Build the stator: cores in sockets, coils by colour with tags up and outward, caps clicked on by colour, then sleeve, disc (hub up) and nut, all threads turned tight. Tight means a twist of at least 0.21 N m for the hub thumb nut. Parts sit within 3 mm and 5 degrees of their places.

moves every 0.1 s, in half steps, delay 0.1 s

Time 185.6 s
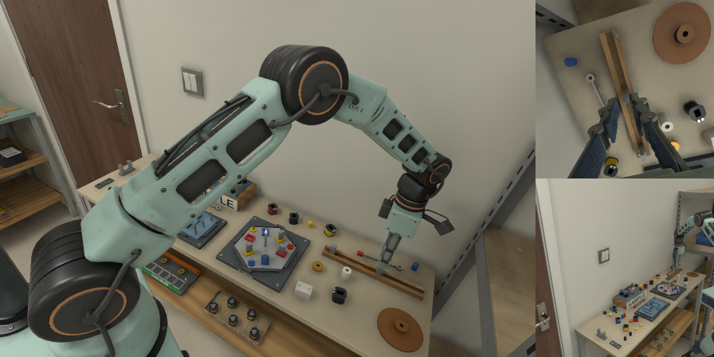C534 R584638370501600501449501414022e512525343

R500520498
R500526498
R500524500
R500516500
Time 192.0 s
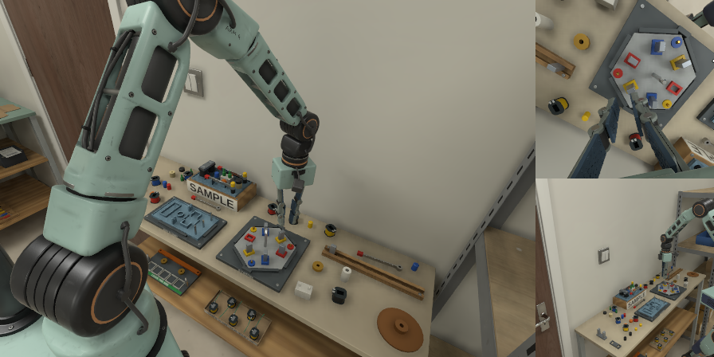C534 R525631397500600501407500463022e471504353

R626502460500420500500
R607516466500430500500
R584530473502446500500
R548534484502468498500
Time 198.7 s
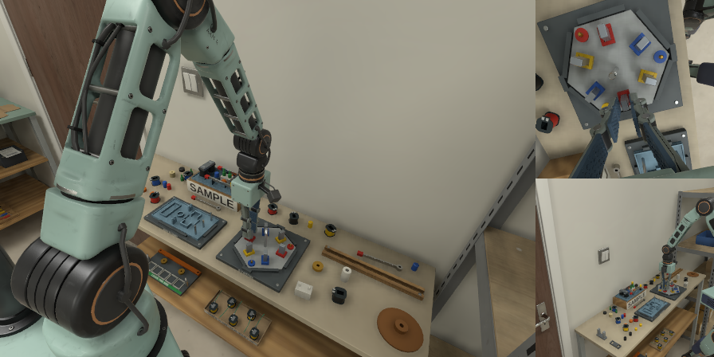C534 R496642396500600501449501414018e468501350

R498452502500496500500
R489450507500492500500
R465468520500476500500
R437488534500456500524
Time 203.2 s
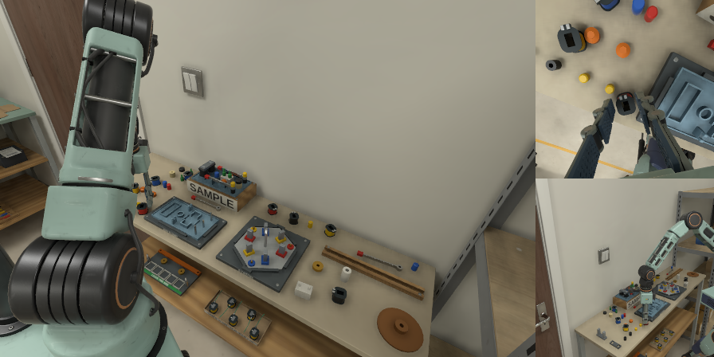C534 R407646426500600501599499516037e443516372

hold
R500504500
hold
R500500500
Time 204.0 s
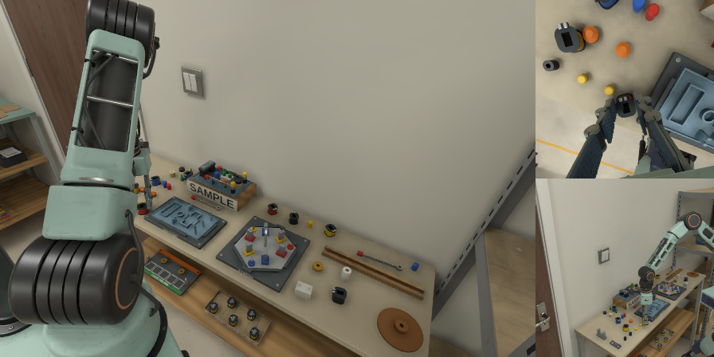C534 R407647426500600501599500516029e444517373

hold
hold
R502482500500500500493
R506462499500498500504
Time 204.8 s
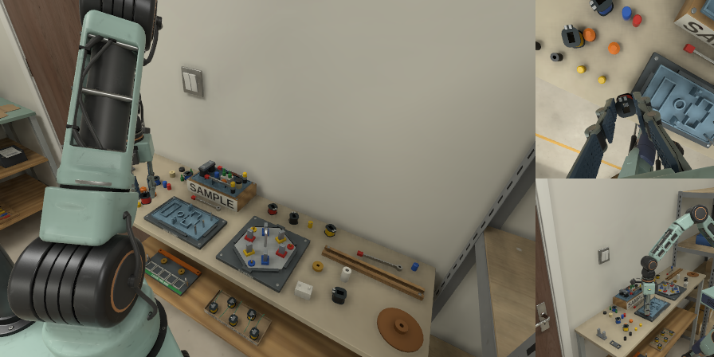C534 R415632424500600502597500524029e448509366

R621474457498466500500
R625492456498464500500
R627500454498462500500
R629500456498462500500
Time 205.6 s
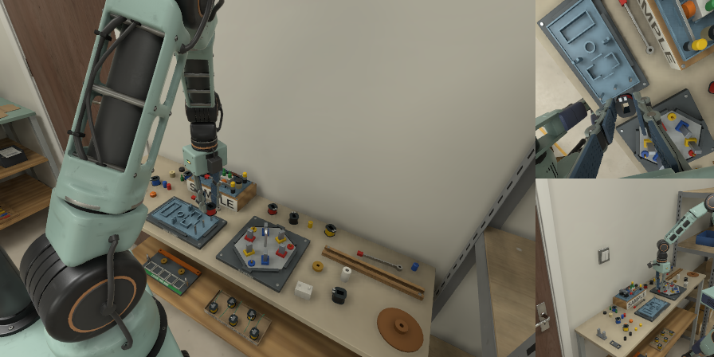C534 R469627405499600502571499571029e474498341

R612508460498466498500
R593514468500472498500
R561520478500482498500
R532524488500490498500
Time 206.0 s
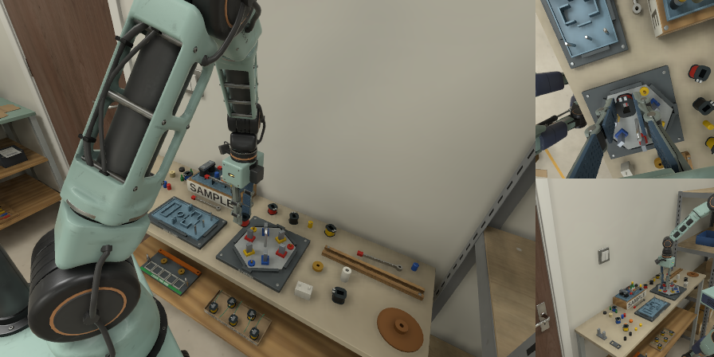C534 R490629398499600501554499584029e484499334

R510516497
hold
R500500500
hold
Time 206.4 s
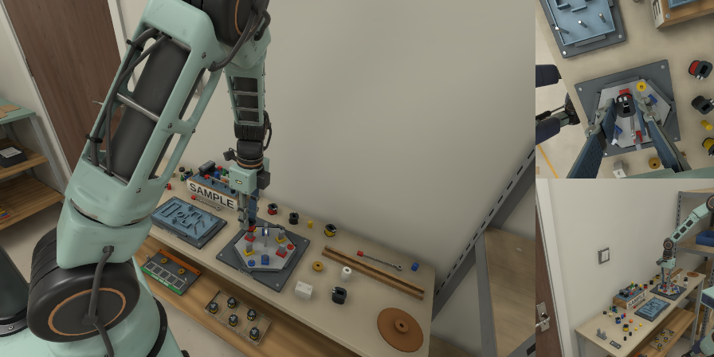C534 R495632396500600501551499586029e486500334

hold
R500502498498500500500
R502506498
R502508498
R500510500
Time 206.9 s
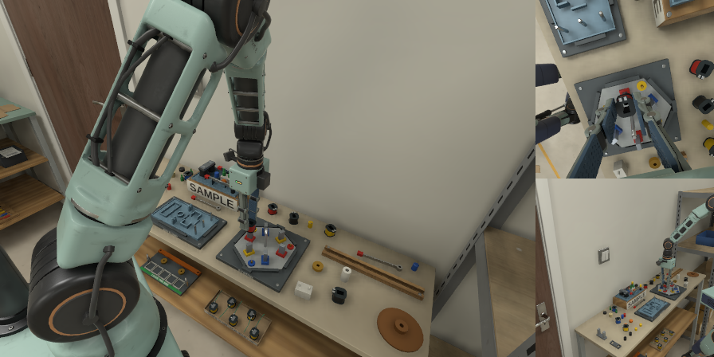C534 R495633396500600500550500586029e487500335

R498510500
R500510500
R500510500
R500510500
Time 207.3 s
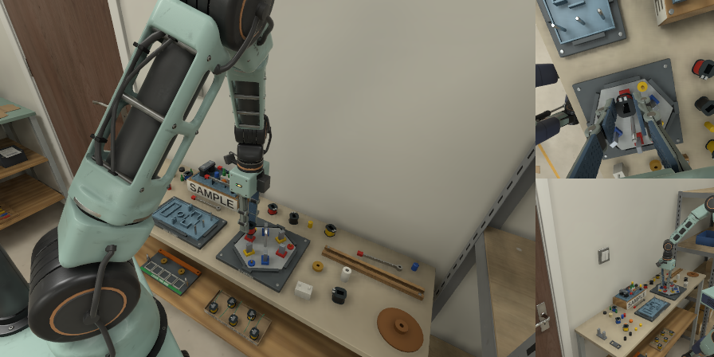C534 R495635396500600500551500586029e488501336

R500510500
R500508500
R500508500
R500510500
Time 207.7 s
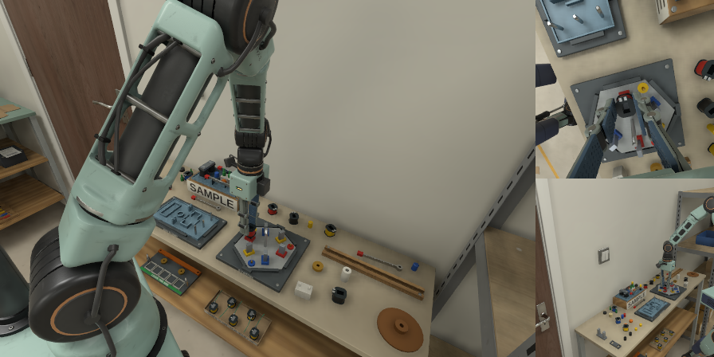C534 R495637396500600500551500586029e488502337

R500510500
R500510500
R500510500
R500510500
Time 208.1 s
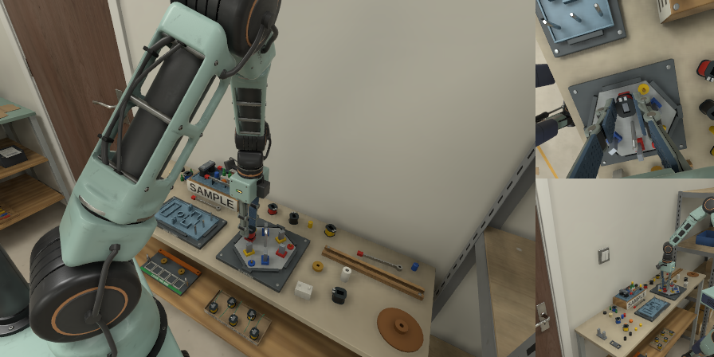C534 R495639396500600500551500586029e489503338

hold
R500502500500500500510
R500500500500500500509
hold
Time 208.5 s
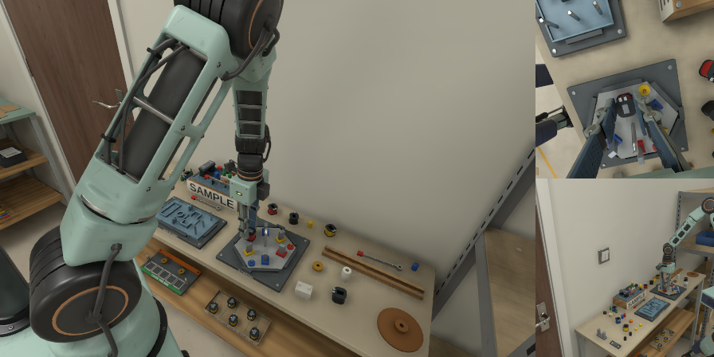C534 R495641396500600500551500586031e490504339

hold
hold
hold
R500484500
R498466502
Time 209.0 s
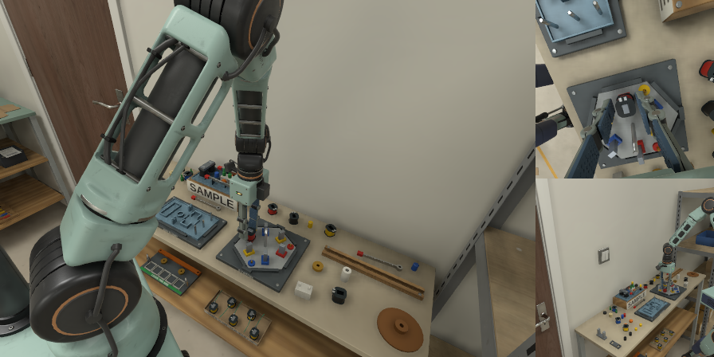C534 R495641396500600500551500586038e490504339

R493456505500498500500
R482458514500494500504
R457476533500484500500
R430492555500476500500
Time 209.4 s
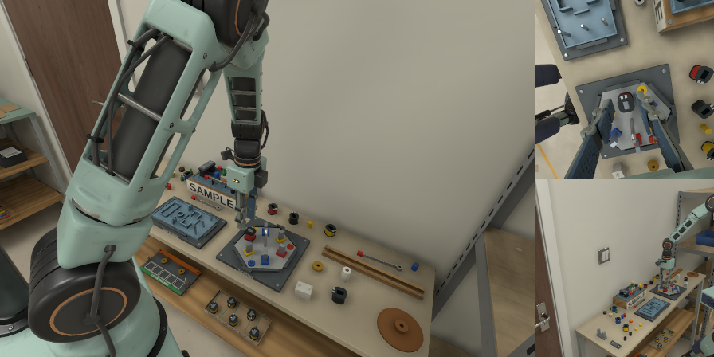C534 R492632398500600501548499588040e486500335

R410500573500468500500
R399502579500464500500
R392502583500464500500
R392500583500464500500
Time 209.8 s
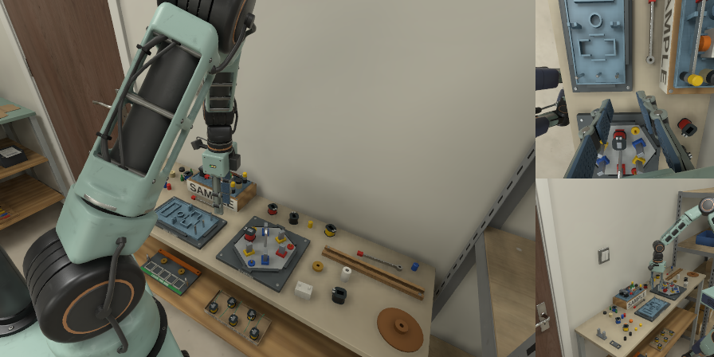C534 R472632414500600500525500597042e483504346

R392500583500462500500
R394500583502462500500e476548572
R394502583502462500500
R392500585502462502500
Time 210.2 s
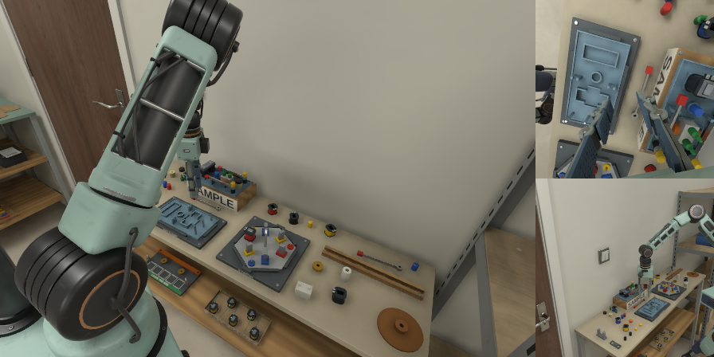C534 R451631430501600500500500600042e478513362

R392500583502464500500
R392502583502464500500
R392506585502462500500
R396512581502464500500
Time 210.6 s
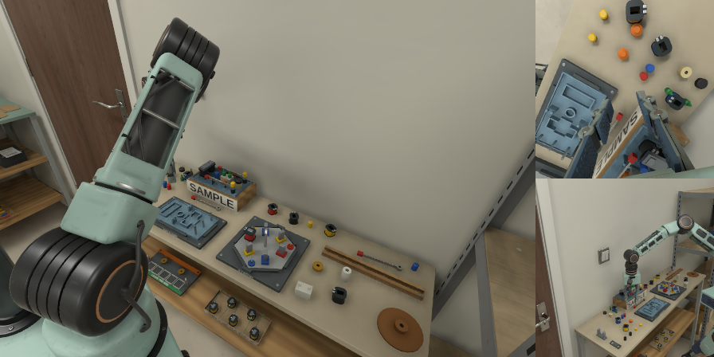C534 R424632450500600499469501595042e466526378

R412528569502470500500
R432544554504476501500
R461544533504486501500
R484532516504494501500
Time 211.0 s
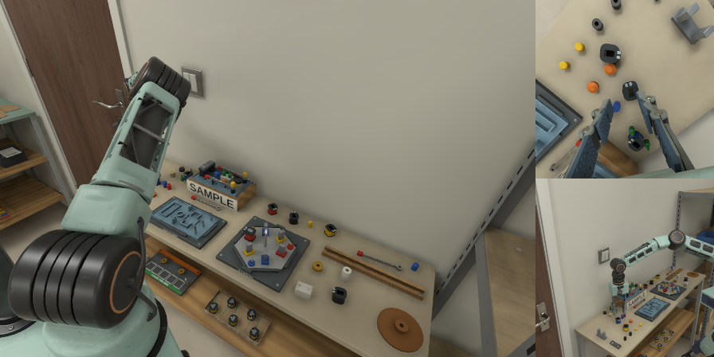C534 R407639463501600499450501586042e450544389

R497516506
hold
hold
hold
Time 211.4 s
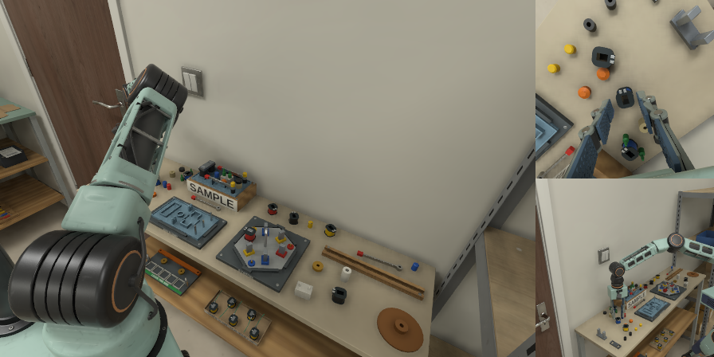C534 R406642464501600501449500586042e447548391

R500510500
R500520502
R500526502
R500522500
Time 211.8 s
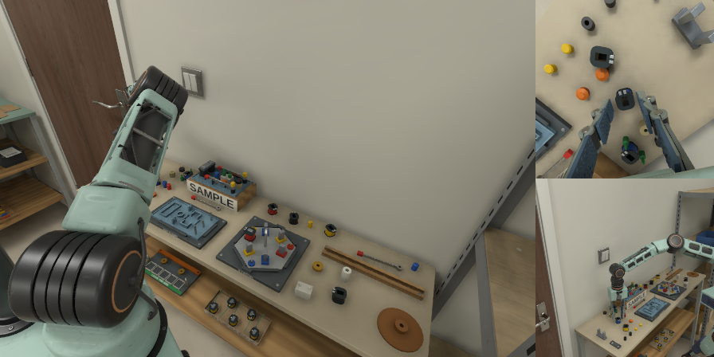C534 R406644464500600501449500586042e447549391

R500514500
hold
hold
R502500500500500500482
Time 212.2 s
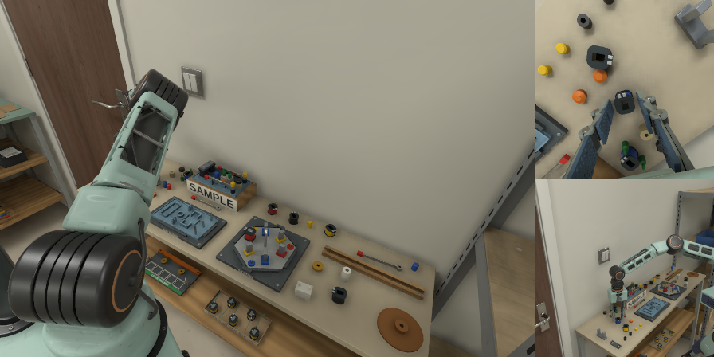C534 R406647464500600501449499586042e447550391

hold
R500500500
hold
hold
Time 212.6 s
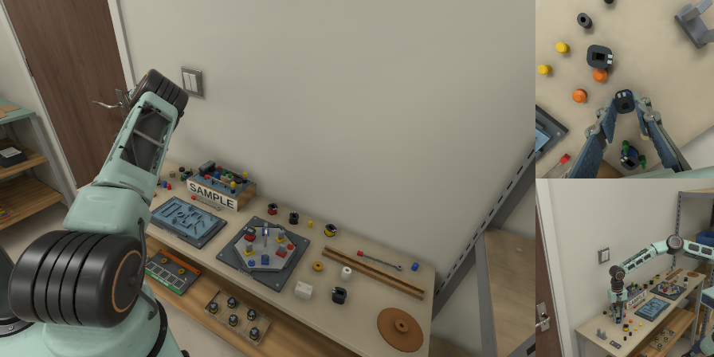C534 R406647464500600501449499586029e447550391

R500500500500500500493
R500500500500500500504
hold
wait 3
R502482498
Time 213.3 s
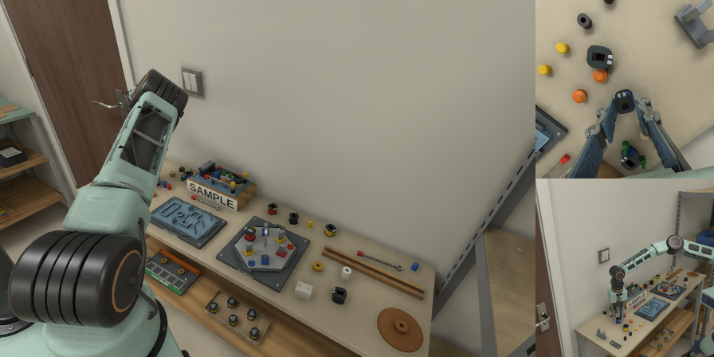C534 R406647464500600501449499586029e447550391

R506462497500502500500
R522434487500514502500
R544418472498528502500
R577422454500544500500
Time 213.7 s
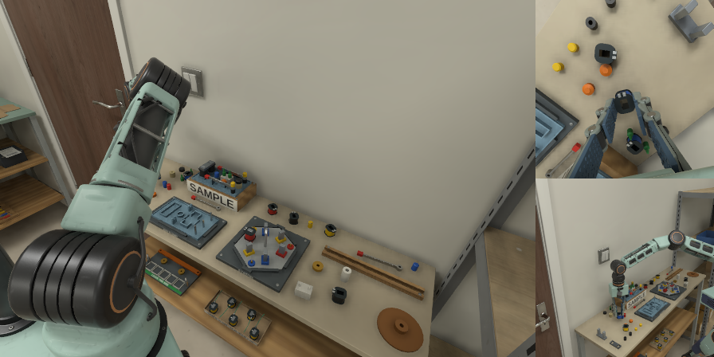C534 R409637462500600501455499589029e450545389

R599446438498558500500e578412444
R612474430498566502500
R617492427498570502500
R615500426498570500500
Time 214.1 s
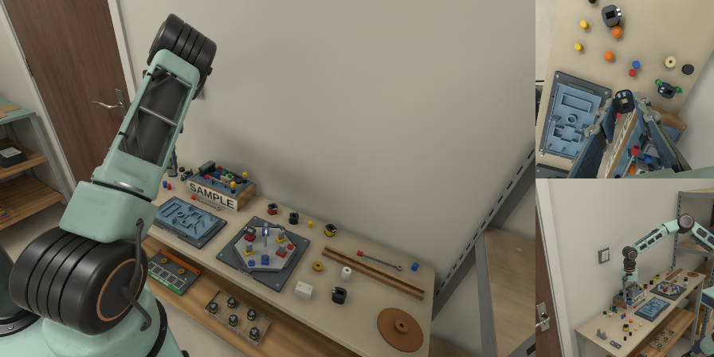C534 R431627449500600502498498600029e465525377

R614500428498570500500
R614500428498570500500
R617498427498570500500
R617498427498570500500
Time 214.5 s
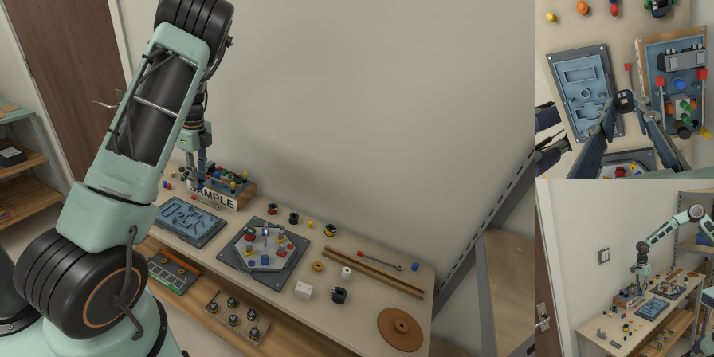C534 R456627433500600502549499587029e475512363

R614500428498568500500
R614500428498568500500
R614500428498568500500
R614500428498570500500
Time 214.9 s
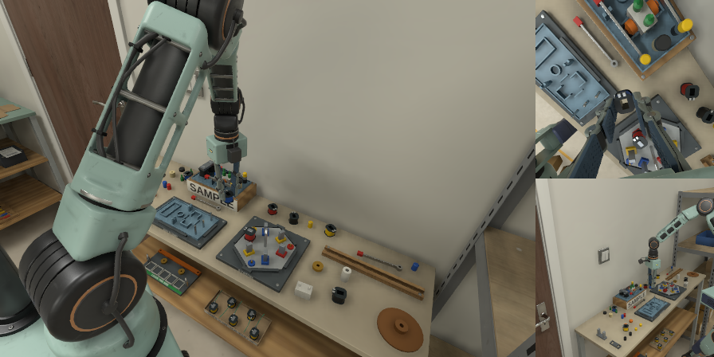C534 R481627418500600501586500552029e479504349

R610500430498568500500
R595506440500556500500
R572514455500542500500
R544520475498526498500
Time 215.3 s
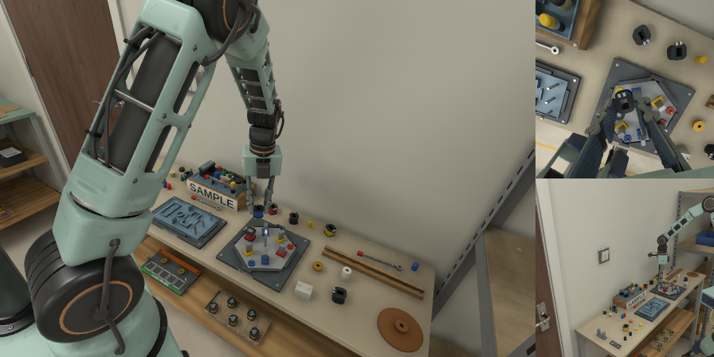C534 R503628404499600501600500508029e483501340

R517522490498512498500
R503516496
hold
R500500500
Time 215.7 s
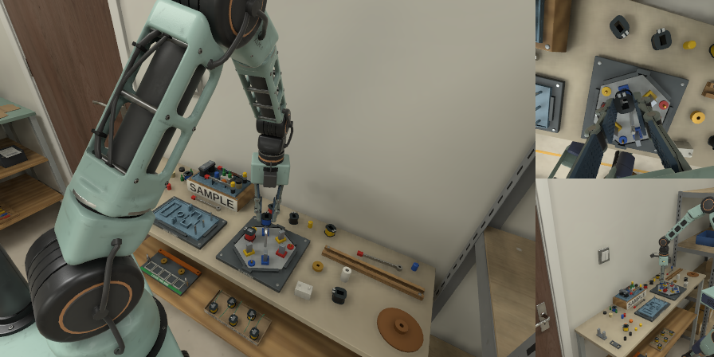C534 R507632401500600501600500499029e485502341

hold
hold
R498504500
R498506500498500500500
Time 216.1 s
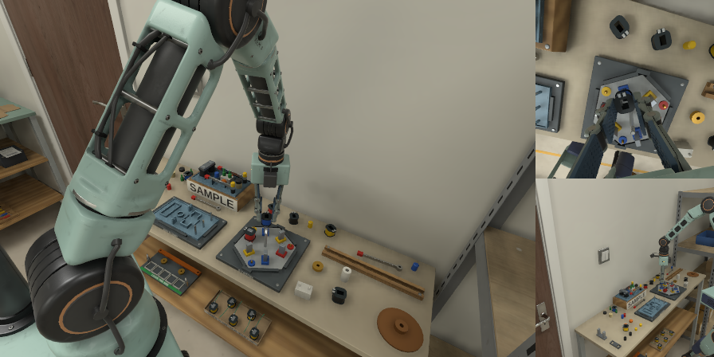C534 R507632402500600501600500499029e485502341

R500508500
R500510500
R500510500
R500510500
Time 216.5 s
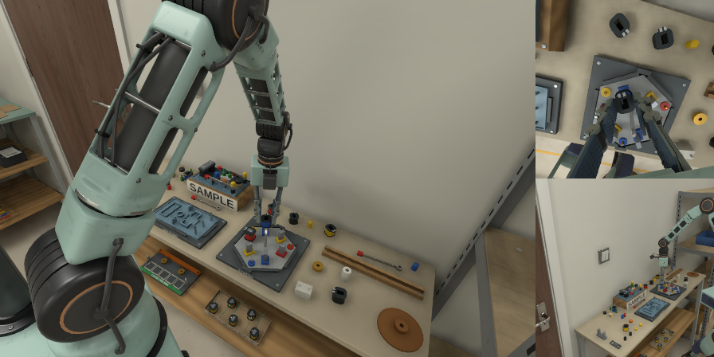C534 R507634401500600500600500499029e486503342

R500510500
R500510500
R500510500
R500510500
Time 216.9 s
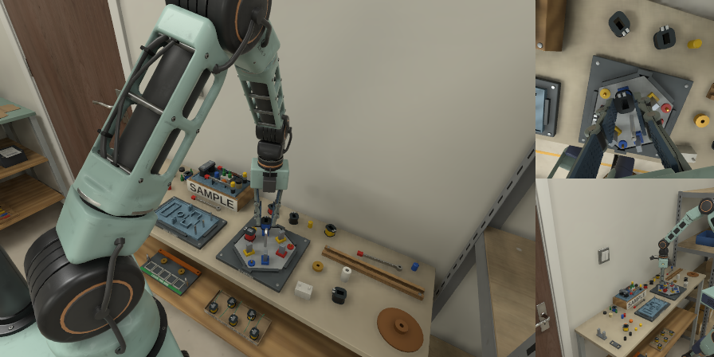C534 R507636402500600500600500499029e486504343

R500510500
R500508500
R500510500
R500510500
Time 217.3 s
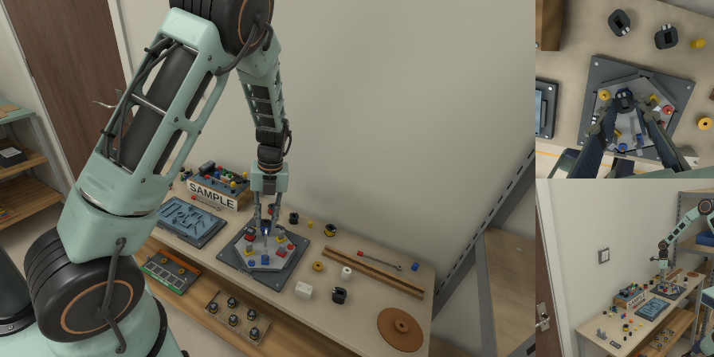C534 R507638401500600500600500499029e487505344

R500510500
R500508500
R500506500
R500504500500500500510
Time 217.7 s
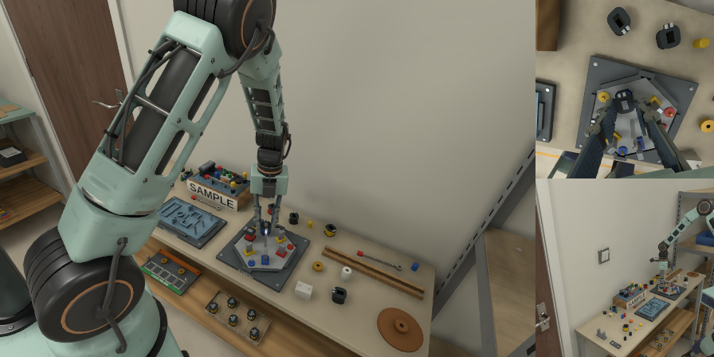C534 R507641402500600500600500499029e488506345

R500500500500500500509
hold
hold
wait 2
R500484500
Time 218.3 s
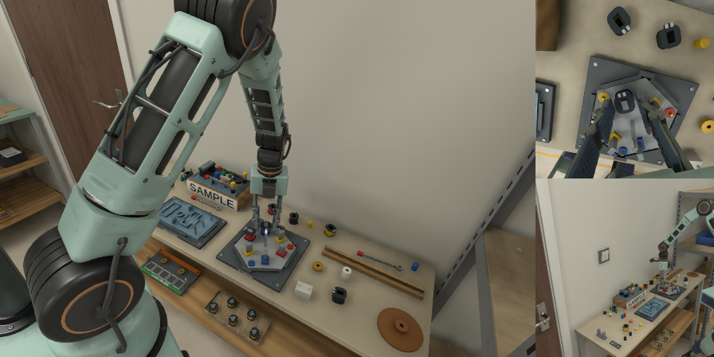C534 R507641402500600500600500499038e488506346

R500466500
R500458500
R501462506500496500504
R507478527500488500500
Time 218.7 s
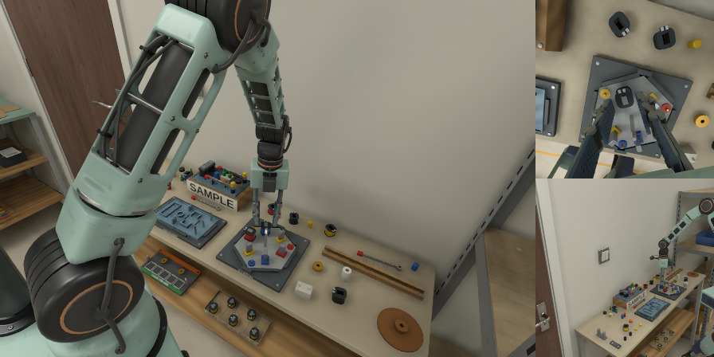C534 R507635402501600500600499499038e486503343

R511494552500478502500
R517504587500464502500
R522512608502456500500
R523530604502458498500
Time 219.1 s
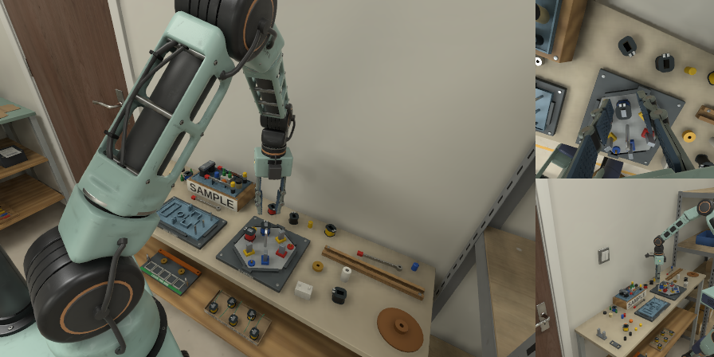C534 R510632413500600500599500516042e489508347

R517544583502466498500
R512544550502478500500
R505532521502490500500
R501516504
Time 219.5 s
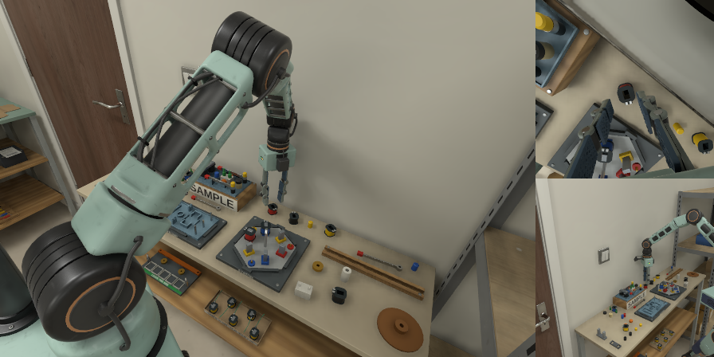C534 R513640431499600500592501540042e496522359

hold
R500500500
hold
R500502500
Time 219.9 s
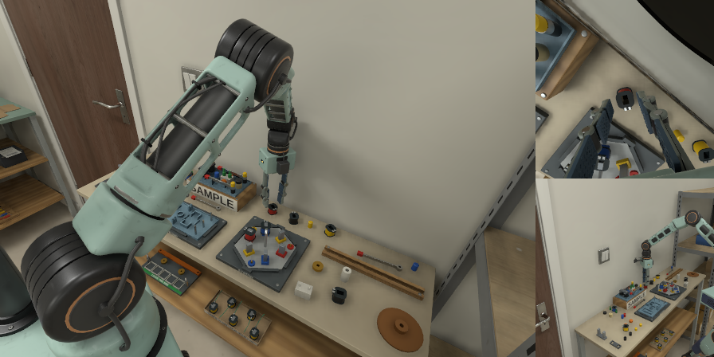C534 R513642431500600501591500541042e496523360

R500510500
R500520498
R500526498500498498500
R500524500
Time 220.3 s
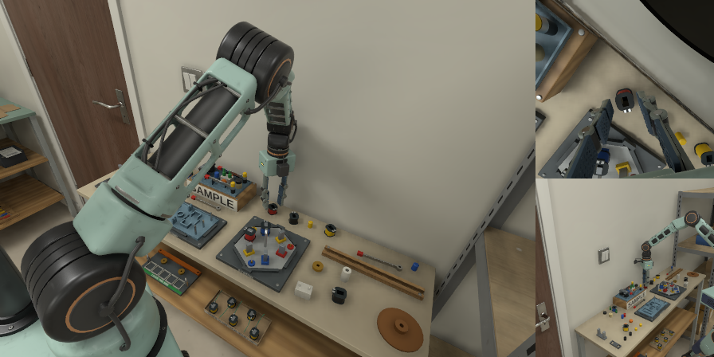C534 R514644431500600501591500541042e496524360

R500514500500500500500
R500504500
hold
R498500500500500500482
